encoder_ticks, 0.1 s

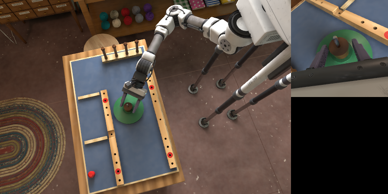R joints 66 67 -96 121 -118 42 6, 756 125 53, 52 63 -58, 77 -64 0, 62. Torso joints 636. Base. Camera 732 425 1062, -7 -31 -95, -97 22 0
2804,2811,956,3424,710,2527,2111,62,636,0,0,2048

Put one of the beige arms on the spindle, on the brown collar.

2804,2819,967,3433,719,2535,2118,62,637,0,0,2048
